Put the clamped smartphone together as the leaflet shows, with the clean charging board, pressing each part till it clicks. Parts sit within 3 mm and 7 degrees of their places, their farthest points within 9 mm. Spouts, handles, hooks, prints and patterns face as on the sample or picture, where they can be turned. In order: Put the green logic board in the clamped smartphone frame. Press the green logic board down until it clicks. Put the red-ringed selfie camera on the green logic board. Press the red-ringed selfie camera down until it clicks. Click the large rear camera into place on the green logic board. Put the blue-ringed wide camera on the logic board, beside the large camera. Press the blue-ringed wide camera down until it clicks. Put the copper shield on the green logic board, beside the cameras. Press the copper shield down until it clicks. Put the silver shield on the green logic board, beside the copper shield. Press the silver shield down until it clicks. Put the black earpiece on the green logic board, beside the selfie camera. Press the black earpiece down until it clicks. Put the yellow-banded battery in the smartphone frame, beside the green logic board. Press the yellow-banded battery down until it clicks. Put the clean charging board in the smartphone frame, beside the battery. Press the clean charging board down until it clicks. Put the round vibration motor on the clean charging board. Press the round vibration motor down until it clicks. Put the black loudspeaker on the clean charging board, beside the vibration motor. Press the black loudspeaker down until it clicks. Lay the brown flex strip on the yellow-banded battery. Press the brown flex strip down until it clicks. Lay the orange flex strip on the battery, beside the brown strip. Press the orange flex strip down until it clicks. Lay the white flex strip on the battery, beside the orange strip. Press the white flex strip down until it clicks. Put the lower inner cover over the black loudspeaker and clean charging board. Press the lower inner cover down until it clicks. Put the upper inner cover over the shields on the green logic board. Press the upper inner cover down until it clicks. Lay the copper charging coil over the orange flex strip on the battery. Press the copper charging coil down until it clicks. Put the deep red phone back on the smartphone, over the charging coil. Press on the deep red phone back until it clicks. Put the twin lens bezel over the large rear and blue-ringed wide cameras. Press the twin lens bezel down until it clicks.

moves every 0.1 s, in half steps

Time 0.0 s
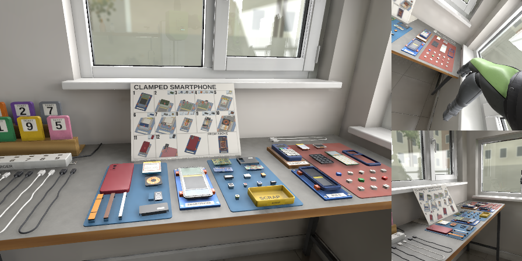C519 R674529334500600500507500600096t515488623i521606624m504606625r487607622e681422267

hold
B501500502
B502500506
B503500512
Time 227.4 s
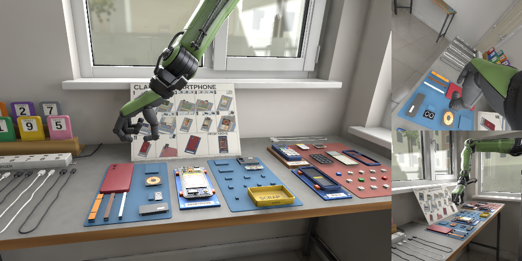C519 R466555388498600500401498487014t517525606i518565608m506543575r490540566e532450410

R427446498t501505500
R431448499t499497500i500498499m500500499
R438454499499500502500t500498499i501495498m500500498r500500498
R454464498t500502500i500499500m500501500r499500500
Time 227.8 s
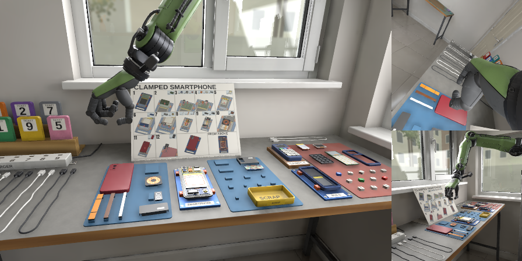C519 R451545387497600500401497488010t517527606i518562607m506543573r490540566e521440402

R468472499r500500501
R484484501t500501501i500501501m500500501r500500501
R494494501502502501500t500501499i500497499m500500499r500500499
Rt500501500i500499500m500500501r500499500
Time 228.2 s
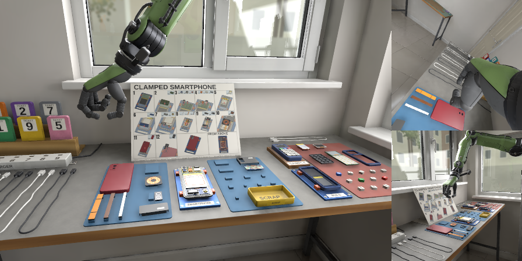C519 R447541387496600500401496489007t517531606i518561607m506543573r490540565e519438400

Ri500501500m500500501r500500501
Rm500500501r500500501
R503506500
R503516500e500514500
R500528500e500530500
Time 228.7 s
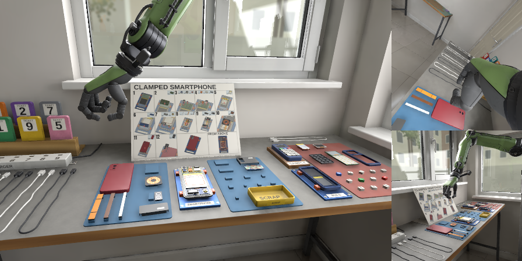C519 R447542387496600500401496489006t517532607i518562608m506543574r490540566e519439400

R497540500e498540499
R497550500e494544495
R498558499e489546492
R498554499e492544494
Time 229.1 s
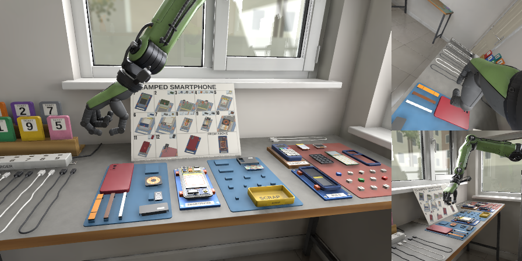C519 R447551387497600500401497489006t517532607i518562608m506543574r490540566e518449399

R498548499e498544499
R498548499e500544500
R498548499e500544500
R498546499e502544501
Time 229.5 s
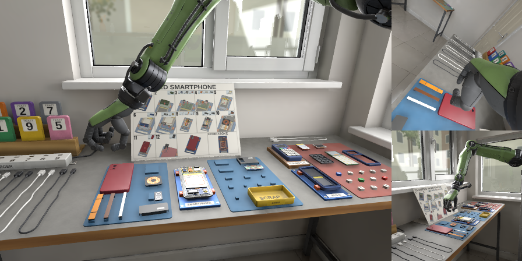C519 R447563387497600501401498489006t517532607i518562608m506543574r490540566e517458399

R497548500e500544500
R497550500e498544499
R498546499e500544500
R498548499e500544500
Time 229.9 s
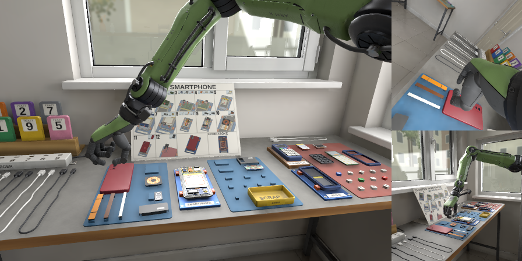C519 R447572387498600501401498489006t517532607i518562608m506543574r490540566e517468399

R500548500e500544500
R497548500e500544500
R498544499e502544501
R498538499e506544505
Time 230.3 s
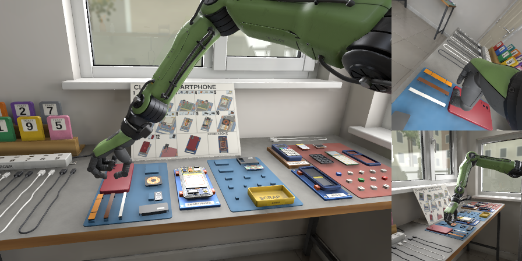C519 R447583387497600501401497489006t517532607i518562608m506543574r490540566e518478399

R498526499e508534506
R500512500e503516502
Re502504501
hold
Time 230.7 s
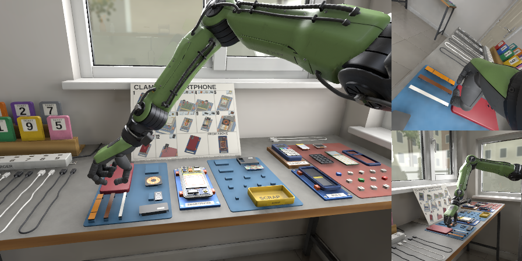C519 R447586387496600500401496489006t517532607i518562608m506543574r490540566e519483400

hold
hold
R500506500e500506500
R500520500e500520500
R500534500e500534500
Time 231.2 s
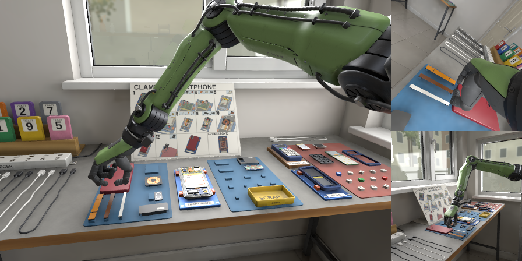C519 R447587387496600500401496489006t517532607i518562608m506543574r490540566e519485400

R500540500e500540500
R498534499e500534500
R498518499e500518500
Re500504500
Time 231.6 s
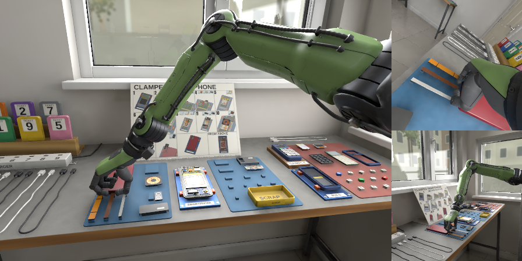C519 R447595387496600500401496489006t517532606i518562608m506543574r490540566e518491399

R503500500
hold
hold
hold
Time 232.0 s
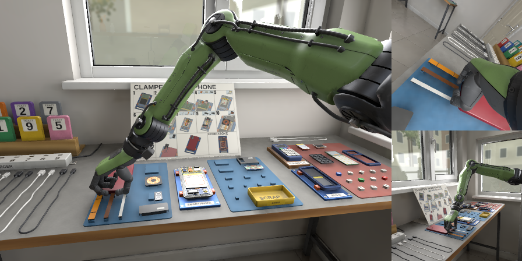C519 R447595387496600500401496489006t517532606i518562608m506543574r490540566e519491400

Rt500505500i500495500
hold
Ri500495500
Ri500495500
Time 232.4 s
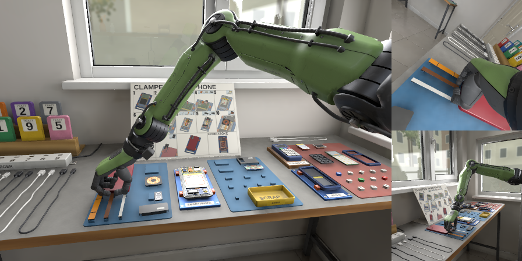C519 R447595387496600500401496489000t517536606i518558608m506543574r490540566e519491400

Ri500495500
Rt500498499i500499499
Rt501501498i501497497m500500498r500500498
Rt501502498m500500497r500500497
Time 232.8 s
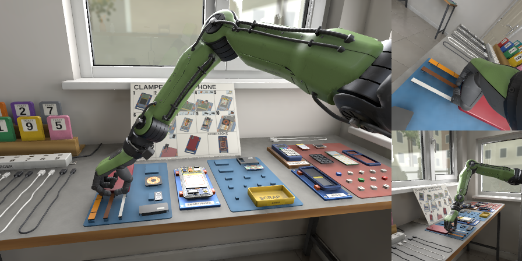C519 R447595387496600500401496489000t517535606i519556607m506543574r490540566e519491400

Rt501504498i501496498m500500497r500500497
Rm500500497r500500497
Rm500500497r500500497
Rt500505498m500500497r500500497
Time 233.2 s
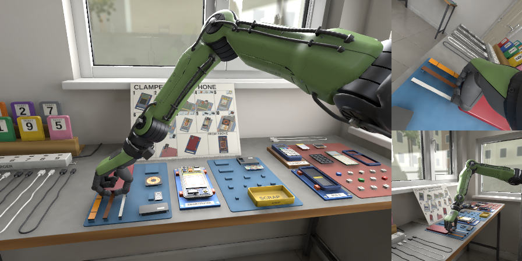C519 R447595387496600500401496489000t518535606i519556607m506543570r490540562e519491400

Rm500500497r500500497
hold
Rm500500497r500501497
hold
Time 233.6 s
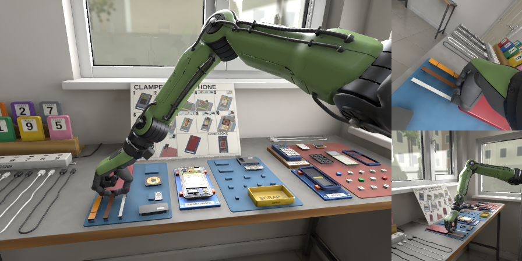C519 R447595387496600500401496489000t518535606i519556608m506544566r490540558e519491400

Rm500500497
Rm500501498r500501499
hold
hold
R500498500m500501499r500501499
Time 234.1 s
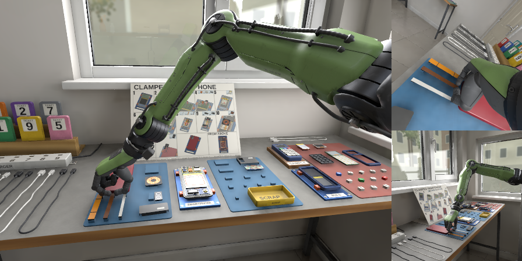C519 R447595387496600500401496489000t518535606i519556608m506544563r490542556e519491400

R500492500e498492499
R500482500e498482499
R500472500e500472500
R501464498e502466501
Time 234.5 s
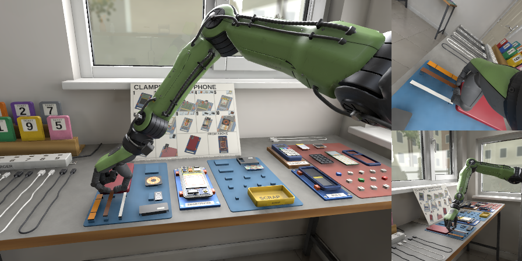C519 R447592387496600500401496489001t517535606i519556608m506545562r490543556e518488400

R503454500e505460504
R502446501e508456506
R502444501e506456505
R503446500e503456502
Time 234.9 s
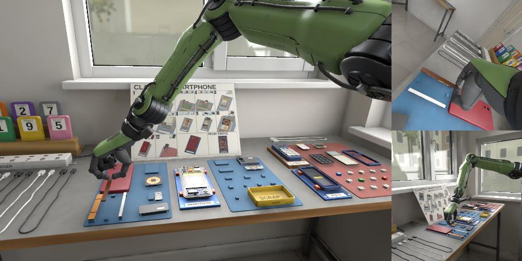C519 R447581387495600499401495488001t517535606i519556608m506545562r490543556e520478400

R503452500e500456500
R503450500e500456500
R503450500e500456500
R503452500e500456500
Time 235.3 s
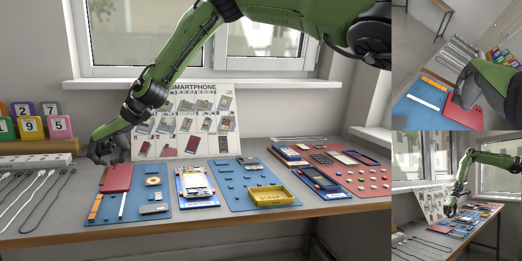C519 R447571387495600499401495488001t517535606i519556608m506545562r490543556e520468401

R503454500e498456499
R503452500e500456500
R503450500e502456501
R503450500e502456501
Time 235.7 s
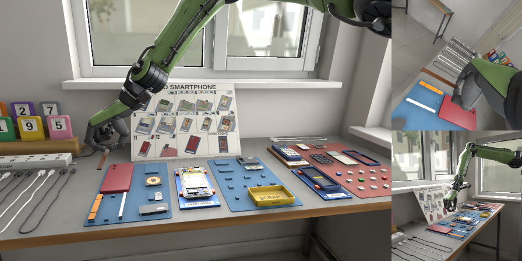C519 R447561387495600499401495488001t517535606i519556608m506545562r490543556e520459400

R503450500e500456500
R503450500e500456500
R503452500e500456500
R503452500e498456499
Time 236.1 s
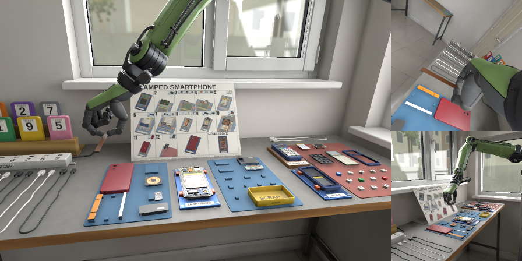C519 R447551387495600499401495488001t517535606i519556608m506545562r490543556e520448400

R503452500e500456500
R502452501e500456500
R502458501e495456496
R503468500e492460494
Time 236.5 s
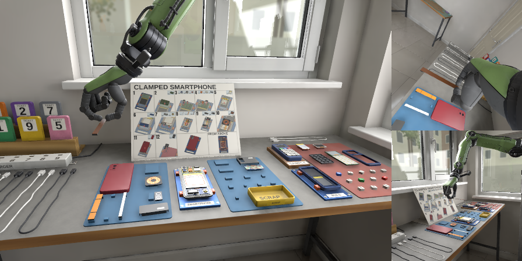C519 R447542387495600499401495488001t517535606i519556608m506545562r490543556e519439400

R501482498e495476496
Re498492499
R498500499
hold
